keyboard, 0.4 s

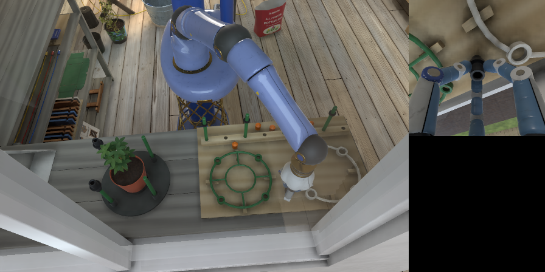R 211 838 325, 0 100 0, 52 0 -85, 21, tips 0 -17 147, 17 10 147, -17 10 147. Base. Camera 887, -6 84 54, 100 7 0

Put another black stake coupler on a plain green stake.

> r6 x20 thumb 0 5 -3 index -6 -4 -4 middle 6 -4 -4
